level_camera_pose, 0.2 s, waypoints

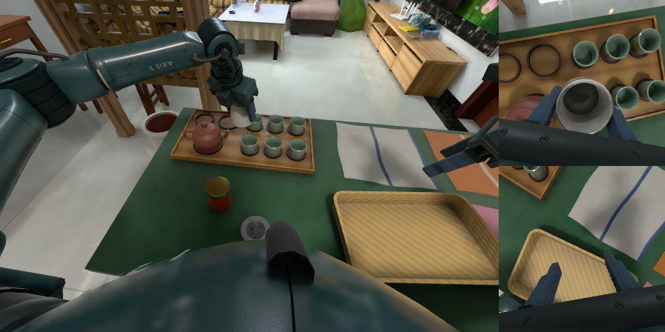R 364 287 255, -20 94 27, 80 0 59, 65. L -22 337 477, 18 94 28, 84 0 -53, 61. Base. Head 8 50. Camera 457, 0 76 64, 100 0 0
R591572314480594527580500559065 L494584369518594528584500447061 B500500500 E500500

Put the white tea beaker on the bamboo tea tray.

L492584377517594529587500451059 B501500500 E500499
